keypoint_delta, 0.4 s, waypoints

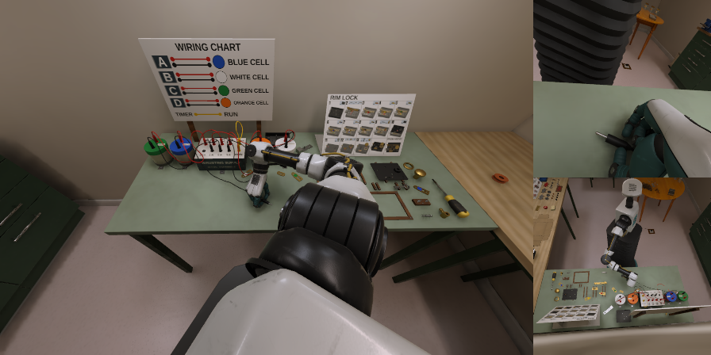R -9 660 407, 23 96 -15, -53 0 -85, 7, tips 17 30 105, 18 62 106, 6 43 73, -10 40 65, -22 39 59. Base. Head -60 50. Camera 657, 0 77 64, 100 -1 0

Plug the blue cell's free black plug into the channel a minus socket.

R501500499497501497501501505t500503502i500498502m500500501r500500501l500500501 B500500500
